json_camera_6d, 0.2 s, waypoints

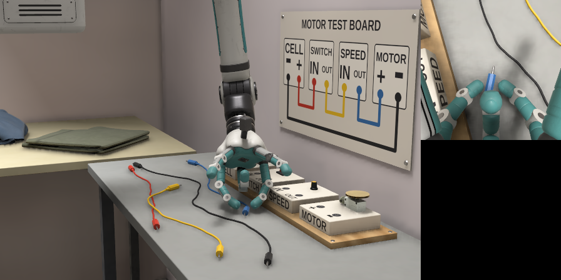R 69 119 1230, 3 88 -48, -61 40 68, 90, tips 0 -119 127, 111 -36 129, 11 15 147, 13 -17 93, -18 -5 147. Base. Camera 383, -1 -98 -20
{"arm": {"position": [0.069, 0.119, 1.230], "rotation": [-0.792, -0.270, -0.547, -0.609, 0.400, 0.685], "gripper": 0.090, "thumb": [0.000, -0.119, 0.127], "index": [0.111, -0.036, 0.129], "middle": [0.011, 0.015, 0.147], "ring": [0.013, -0.017, 0.093], "little": [-0.018, -0.005, 0.147]}, "base": [0.000, 0.000, 0.000]}

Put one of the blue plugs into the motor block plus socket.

{"arm": {"position": [0.063, 0.122, 1.232], "rotation": [-0.800, -0.273, -0.534, -0.599, 0.399, 0.694], "gripper": 0.089, "thumb": [0.000, -0.119, 0.127], "index": [0.112, -0.036, 0.129], "middle": [0.011, 0.015, 0.147], "ring": [0.013, -0.017, 0.093], "little": [-0.018, -0.005, 0.147]}, "base": [0.000, 0.000, 0.000]}
